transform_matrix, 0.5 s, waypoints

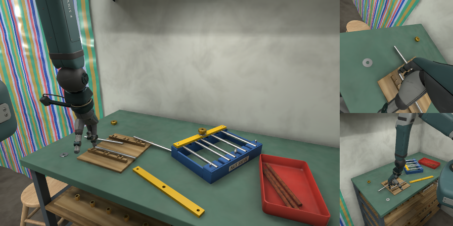R 459 -5 46, -34 -1 -94, 94 -1 -34, 72, tips 15 -12 123, 15 106 124, 6 44 74. Base. Camera -112 -331 393, 93 8 -36, 9 -100 0
matrix: 0.003 0.939 -0.344 0.459 1.000 -0.008 -0.012 -0.005 -0.014 -0.344 -0.939 0.046; gripper: 0.072; thumb: 0.015 -0.012 0.123; index: 0.015 0.106 0.124; middle: 0.006 0.044 0.074
base: 0.000 0.000 0.000

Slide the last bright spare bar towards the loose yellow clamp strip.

matrix: 0.132 0.930 -0.342 0.441 0.991 -0.128 0.034 -0.054 -0.012 -0.343 -0.939 0.046; index: 0.015 0.106 0.123
